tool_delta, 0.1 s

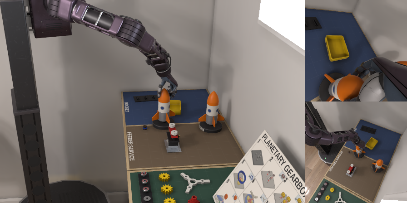R 62 724 1557, -25 96 -15, 82 29 50, 46, tips 12 10 105, 20 69 106, 5 68 106, -8 34 51, -18 33 46. Base. Camera 873, 0 44 90, 100 -1 0

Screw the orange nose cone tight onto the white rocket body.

R499499501500518560484t502508499i499494499m500494499r500501498l500500498 B500500500
